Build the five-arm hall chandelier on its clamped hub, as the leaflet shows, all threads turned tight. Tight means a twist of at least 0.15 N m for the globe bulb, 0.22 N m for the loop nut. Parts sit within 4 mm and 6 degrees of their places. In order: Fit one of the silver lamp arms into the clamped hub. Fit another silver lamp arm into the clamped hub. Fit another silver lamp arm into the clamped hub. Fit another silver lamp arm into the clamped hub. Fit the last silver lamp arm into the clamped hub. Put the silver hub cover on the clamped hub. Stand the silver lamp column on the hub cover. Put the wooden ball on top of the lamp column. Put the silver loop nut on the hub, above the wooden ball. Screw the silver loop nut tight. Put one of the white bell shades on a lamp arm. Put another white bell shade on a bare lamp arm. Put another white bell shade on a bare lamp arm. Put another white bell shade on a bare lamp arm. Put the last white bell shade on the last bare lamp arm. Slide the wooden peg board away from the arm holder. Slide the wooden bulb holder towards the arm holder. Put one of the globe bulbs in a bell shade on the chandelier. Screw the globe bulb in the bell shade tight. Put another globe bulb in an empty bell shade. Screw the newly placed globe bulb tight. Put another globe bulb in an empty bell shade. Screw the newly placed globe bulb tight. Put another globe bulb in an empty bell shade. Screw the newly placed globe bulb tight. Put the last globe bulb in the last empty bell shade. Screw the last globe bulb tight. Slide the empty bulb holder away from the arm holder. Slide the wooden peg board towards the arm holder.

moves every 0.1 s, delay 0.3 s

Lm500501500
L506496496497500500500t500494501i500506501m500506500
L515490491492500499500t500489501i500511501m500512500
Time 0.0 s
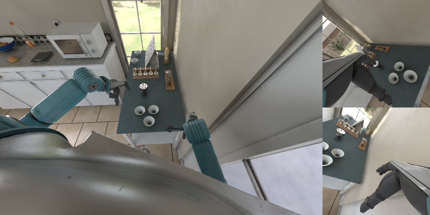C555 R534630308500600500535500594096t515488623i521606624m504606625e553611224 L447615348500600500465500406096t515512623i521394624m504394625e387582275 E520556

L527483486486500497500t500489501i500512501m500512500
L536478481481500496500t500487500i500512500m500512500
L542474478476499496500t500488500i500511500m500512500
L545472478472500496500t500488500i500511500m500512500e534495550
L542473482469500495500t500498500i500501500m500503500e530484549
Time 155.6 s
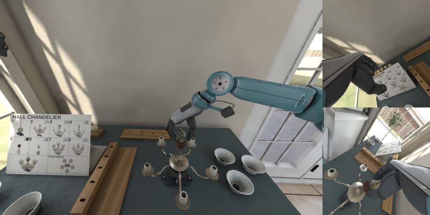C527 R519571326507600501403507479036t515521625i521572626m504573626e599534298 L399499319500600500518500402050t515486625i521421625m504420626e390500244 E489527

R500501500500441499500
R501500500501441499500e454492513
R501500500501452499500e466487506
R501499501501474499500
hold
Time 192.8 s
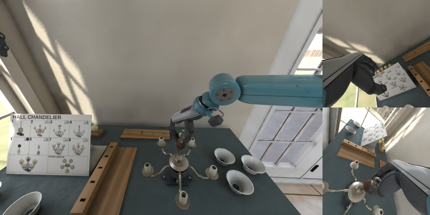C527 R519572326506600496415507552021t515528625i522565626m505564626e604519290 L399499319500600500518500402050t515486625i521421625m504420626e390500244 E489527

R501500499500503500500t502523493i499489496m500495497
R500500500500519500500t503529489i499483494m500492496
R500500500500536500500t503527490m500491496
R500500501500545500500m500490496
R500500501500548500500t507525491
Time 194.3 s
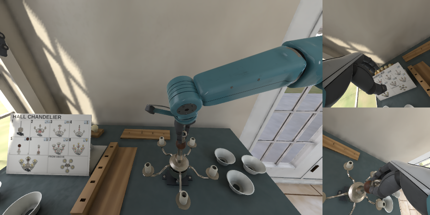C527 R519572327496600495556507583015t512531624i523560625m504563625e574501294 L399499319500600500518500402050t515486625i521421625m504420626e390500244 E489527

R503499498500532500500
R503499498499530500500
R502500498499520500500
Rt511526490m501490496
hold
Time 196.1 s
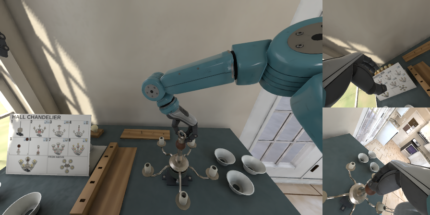C527 R520572328495600501599506488001t526542621i521554623m503562625e557504297 L399500319500600500518500402050t515486625i521421625m504420626e390500243 E489527

Rt496507497i499496498m500495498
R499498493500500502500t500499500i500499500m500499500
Rt500499500i500501500m500501500
Rt500499500i500502500m500502500
R499499494t499499500i500502500m500502500
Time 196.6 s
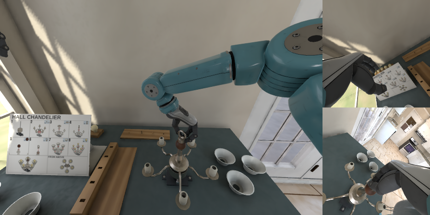C527 R520572328495600501599505486003t527540621i521554623m503562625e557504297 L399500319500600500518500402050t515486625i521421625m504420626e389500243 E489527

Rt497499500i500501499m500503500
Rt492489502i500510501m501508500
Rt489480503i500518501m501511500
Rt487478502i499520501
Rt486482500i499510501m500505500
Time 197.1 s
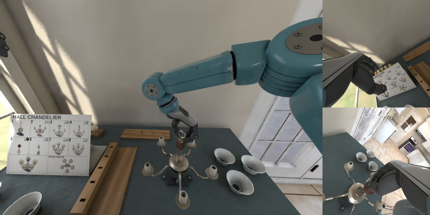C527 R520572327494600501599506486019t527531623i522563624m504568625e557504298 L399500319500600500518500402050t515486625i521421625m504420626e390500244 E489527

Rt494496500
Rt499503500i500498500
hold
Ri500499500 E492506
E468524
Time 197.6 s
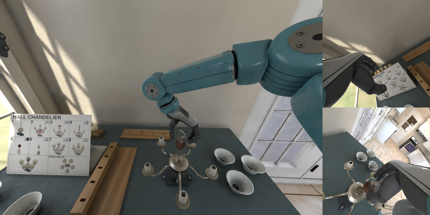C527 R520572327493600501599507487046t514515624i521576625m504575625e558504298 L399500319500600500518500402050t515486625i521421625m504420626e389500244 E489527

E438546
E414563
E410566
E428553
hold
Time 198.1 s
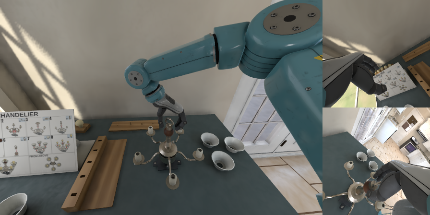C538 R493568330493600499599507514042t515518624i521576625m504575625e537499312 L378495290500600500543500410050t515486625i521421625m504420626e389496216 E474539

hold
hold
hold
hold
hold
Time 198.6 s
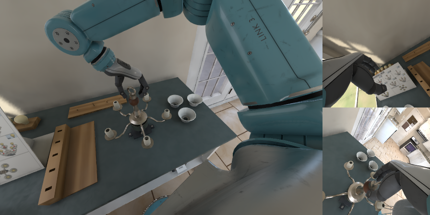C547 R473565328494600498594507533042t515518624i521576625m504575625e520496319 L368492267500600500560500420050t515486625i521421625m504420626e394493196 E463547

hold
R500489500
R500478500
R500473500
R501473500e503488491
R502472501499498500500
R505474503498494500500
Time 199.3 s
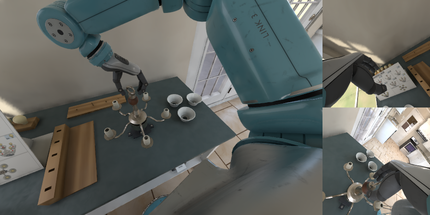C547 R473557328494600498594507533042t515518624i521576625m504575625e521494318 L368492267500600500560500420050t515486625i521421625m504420626e394493196 E463547

R512482508495484501500e520488498
R519491512491474501500e531490503
R524496514489469500500
R524497515489468500500
R523498514489467501500
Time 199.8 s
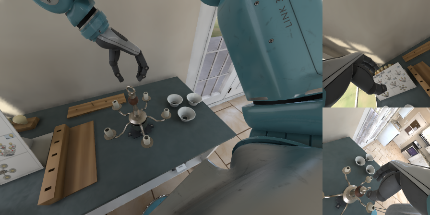C547 R476546330494599491588510547042t515518624i521576625m504575625e530487316 L368492267500600500560500420050t515486625i521421625m504420626e394493196 E463547

R522499513489467501500
R521502513489467500500
R520505513489468500500e531514511
R521511513489468501500e532516510
R524519514489467501500e534522511
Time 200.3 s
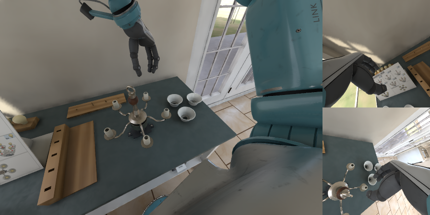C547 R489545337504595470547524585042t515518624i521576625m504575625e549492324 L368492267500600500560500420050t515486625i521421625m504420626e394493196 E463547

R525534514489467501500
R524547514489468500500
R523555513490469500500
R522558512490469501500
R522558511490469501500
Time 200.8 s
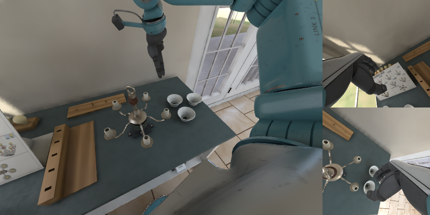C547 R502556343524588460493543590042t515518624i521576625m504575625e566506330 L368492267500600500560500420050t515486625i521421625m504420626e394493196 E463547

R522558511490469501500
R521558512490470501500
R521558511490471500500e505522503
R518553509492474500500
R513545506494480501500
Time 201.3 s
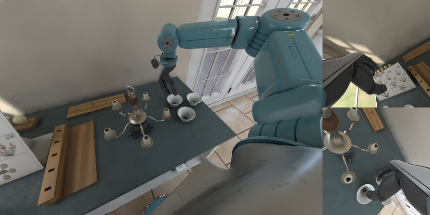C547 R514587350546581464448557563042t515518624i521576625m504575625e575524334 L368492267500600500560500420050t515486625i521421625m504420626e394493196 E463547

R508535504496489501500
R503525502
R500513500
R500504499501500500500
R500500500
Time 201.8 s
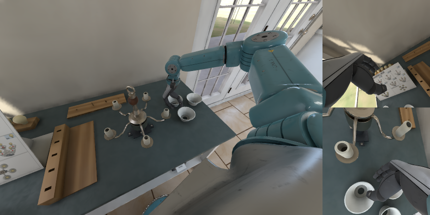C547 R522611354556578471430563534042t515518624i521576625m504575625e574533335 L368492267500600500560500420050t515486625i521421625m504420626e394493196 E463547

hold
hold
hold
hold
R503505498t500502500i500497500m500497500
R506509496t500504500i500495500m500495500
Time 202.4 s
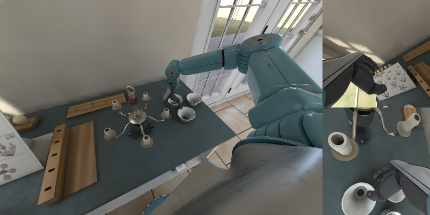C547 R522613354556578472430563534042t515518624i521576625m504575625e574533335 L368492267500600500560500420050t515486625i521421625m504420626e394493196 E463547

R508511495t500504500i500495500m500495500
R507509496t500504500i500495500m500495500e507508498
R504506498t500504500i500495500m500495500e504507499
Rt500504500i500495500m500495500e501504500
Rt500504500i500495500m500495500
Rt500504500i500495500m500495500
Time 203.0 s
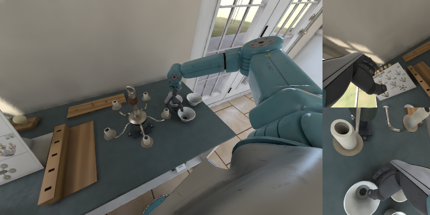C547 R525617352556578472430563534032t515522624i521570625m504569625e577536334 L368492267500600500560500420050t515486625i521421625m504420626e394493196 E463547

Rt500504500i500495500m500495500
Rt500504500i500495500m500494500
Rt500504500i500495500m500494500
Rt500504500i500495500m500494500
Rt500505500i500494500m500494500
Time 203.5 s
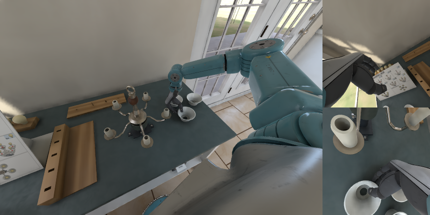C547 R525617352556578472430563534018t515528624i521561626m504561626e577536334 L368492267500600500560500420050t515486625i521421625m504420626e394493196 E463547

Rt500505500i500494500m500494500
Rt499505500i500494500m500495500
Rt499505500
Rt500505500
Rt501504498i500496498m500497498
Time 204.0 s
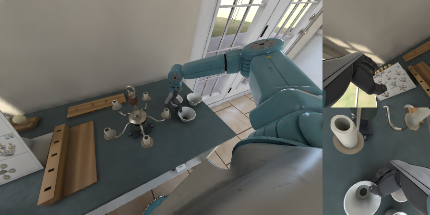C547 R525617352556578472430563534004t516534624i521554626m504553626e577536334 L368492267500600500560500420050t515486625i521421625m504420626e394493196 E463547

Rt501509497i499493497m500495497
Rt501513495i499491496m500493496
Rm500495497
Rm501495498
Rt501513496m501495498
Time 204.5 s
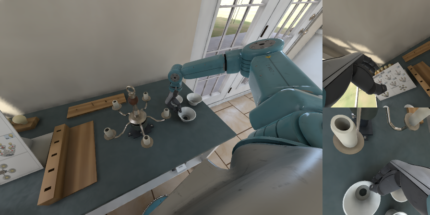C547 R525617352556578472430563534000t515536624i521550625m504551625e577536334 L368492267500600500560500420050t515486625i521421625m504420626e394493196 E463547

R500494500
R500485500
R500476500
R500472500
R500466500
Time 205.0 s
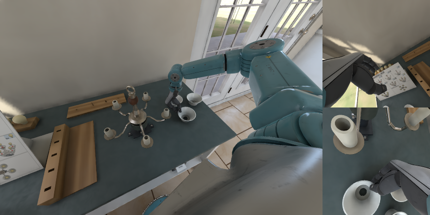C547 R525615352556578472430563534000t515537624i521550625m504551626e578535334 L368492267500600500560500420050t515486625i521421625m504420626e394493196 E463547

R499457500
R494451493500497499500e500483498
R487451482500492499500e495479500
R477460470499486499500
R470474459499480499500
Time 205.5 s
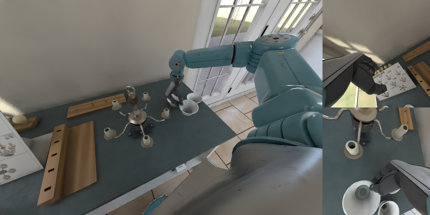C547 R524594351557578473430563533000t515537624i521550625m504551626e580529332 L368492267500600500560500420050t515486625i521421625m504420626e394493196 E463547

R465484453499477500500
R464488451500476500500e465485507
R464488450500476500500e458481505
R464488450499476500500e455481503
R464488451499477500500e451482500
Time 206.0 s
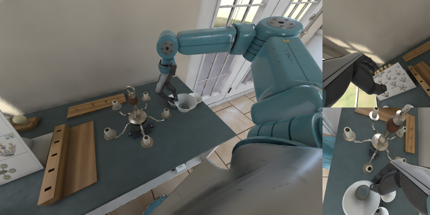C547 R509580331563578495423563507000t515537624i521550625m504551626e568521335 L368492267500600500560500420050t515486625i521421625m504420626e394493196 E463547

R464489450499477500500
R465489450499477500500
R465489451499476500500
R468491455500478500500e448488484
R472496460500481500500e454492483
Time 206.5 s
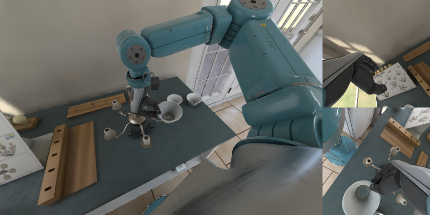C547 R491575308560577520426563476000t515537624i521550625m504551626e542512334 L368492267500600500560500420050t515486625i521421625m504420626e394493196 E463547

R480504472499487501500e469498488
R491514487499494501500
R499515498
hold
R500502500
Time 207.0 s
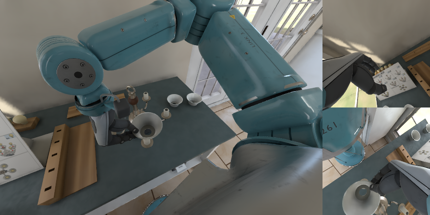C547 R477574289550578538438563453000t515537624i521550625m504551626e522509328 L368492267500600500560500420050t515486625i521421625m504420626e394493196 E463547

hold
hold
hold
hold
hold
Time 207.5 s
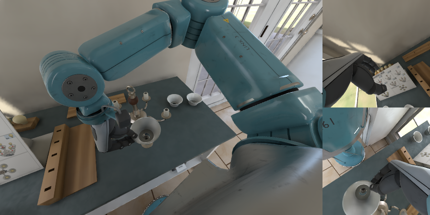C547 R477577289550578538438563453000t515537624i521550625m504551626e521510328 L368492267500600500560500420050t515486625i521421625m504420626e394493196 E463547

R498502501498500497500
R496505502497500495500
R496507502497500496500
R498508501
R500511500
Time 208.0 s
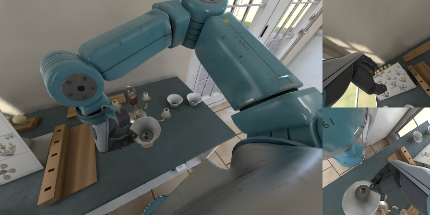C547 R477577289552577536439563452000t515537624i521550625m504551626e520512328 L368492267500600500560500420050t515486625i521421625m504420626e394493196 E463547

R500514499
R500516500
R500517500
R500514500
R500510500
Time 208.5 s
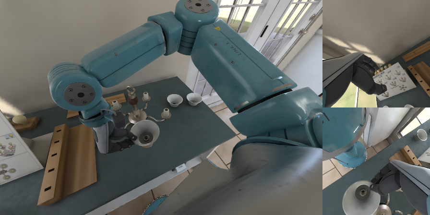C547 R476583289554577535441564451000t515537624i521550625m504551626e518516329 L368492267500600500560500420050t515486625i521421625m504420626e394493196 E463547

R500506499
Rt501514495i500493497
hold
hold
hold
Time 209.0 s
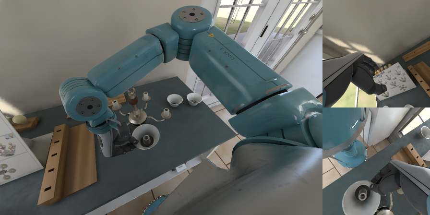C547 R476589289554577535441564451000t515537624i521550625m504550625e517519329 L368492267500600500560500420050t515486625i521421625m504420626e394493196 E463547

Rt501507498i499496499m500497499
R501500501501500500500t499500500i499500500m500499500
Rt500499500i500501500m500501500
Rt500498500i500502500m500502500
Rt500499500i501503500m500503500
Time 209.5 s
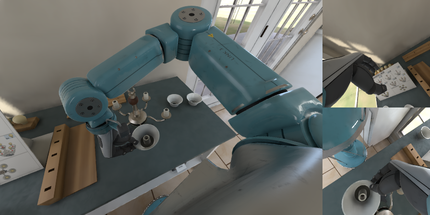C547 R476589289554577535441564451000t516537624i521551626m504551626e517518329 L368492267500600500560500420050t515486625i521421625m504420626e394493196 E463547

Rt500498500i500503500m500503500
Rt500492500i500510500m500512500
Rt500487500i500515500m500512499
Rt500490499i500514500m500513499
Rt500495500m500509500
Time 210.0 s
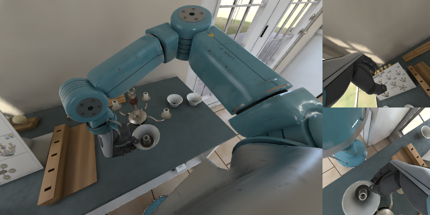C547 R476589290554576536441564452007t515533625i521555625m504555626e517518329 L368492267500600500560500420050t515486625i521421625m504420626e394493196 E463547

hold
Rt500501500
R500495500
R500485500
R499475500e505486498
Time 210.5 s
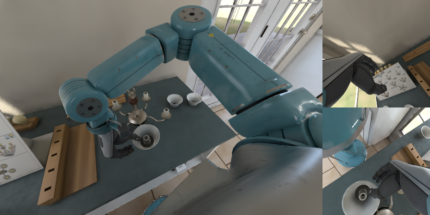C547 R476589290554576535441564452030t515524624i521569625m504570625e517518329 L368492267500600500560500420050t515486625i521421625m504420626e394493196 E463547

R500468500e506480495
R507469505500504500500
R522476517500510500500
R535488528500516500500
R544501535501520500500
